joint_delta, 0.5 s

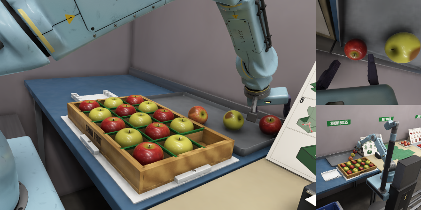R joints 10 55 15 78 -17 21 -39, 777 6 73, 51 11 -85, -57 79 -24, 72. Torso joints 486. Base. Camera 106 -357 299, 58 75 -30, 80 -59 8

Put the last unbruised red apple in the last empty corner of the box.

R489551496445496504497500 B500500500
